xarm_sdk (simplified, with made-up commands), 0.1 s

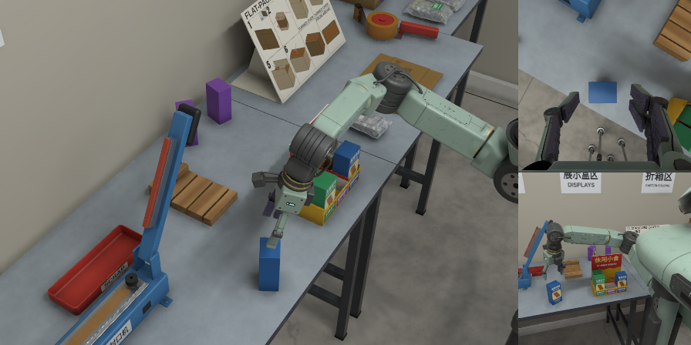R 641 402 981, 25 13 -96, 49 -87 1, 78. Base. Camera 127 1309 2098, 38 -63 -68, -85 -53 1
arm.set_servo_cartesian([640.8, 402.4, 980.8, 179.6, -16.6, 29.4])
arm.set_gripper_position(555)
base.move(0.0, 0.0, 0.0)

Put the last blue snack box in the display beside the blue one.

arm.set_servo_cartesian([641.4, 406.1, 964.9, 180.0, -17.2, 29.9])
